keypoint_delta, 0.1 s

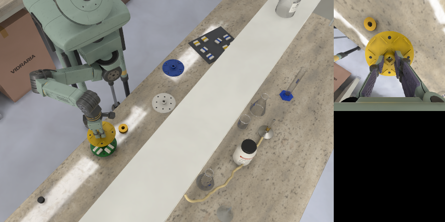R -280 1162 589, 0 100 0, 15 0 -99, 26. Base. Camera 2219, 2 86 52, 100 -2 0

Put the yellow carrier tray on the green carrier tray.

R491512499500501495498501504
